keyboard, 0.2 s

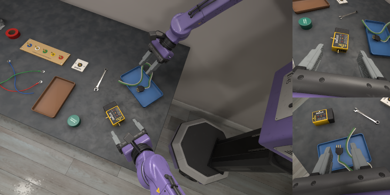R 51 559 401, -55 76 -34, -53 0 85, 44. L -26 597 138, -44 57 70, 85 0 53, 82. Camera 705, 8 91 42, 100 -9 0

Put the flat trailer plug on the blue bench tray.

esc
